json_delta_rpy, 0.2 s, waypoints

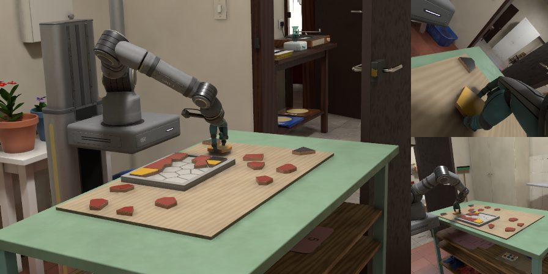R 423 35 32, 0 2 -100, -5 100 2, 29, tips 13 9 105, 13 65 105, 6 36 58. Base. Camera 1456 -1722 552, -51 83 -23, 86 52 -4

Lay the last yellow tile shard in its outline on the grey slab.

{"arm": {"position": {"x": 19.3, "y": -23.1, "z": 31.2}, "rotation": {"roll": 0.0, "pitch": 0.0, "yaw": -10.2}, "grip": 0.17, "thumb": {"thumb_x": 0.1, "thumb_y": 13.0, "thumb_z": -1.7}, "index": {"index_x": 1.0, "index_y": -11.6, "index_z": -1.8}, "middle": {"middle_x": 0.0, "middle_y": 0.0, "middle_z": -2.7}}, "base": {"forward": 0.0, "left": -0.1, "turn_left": 0.0}}
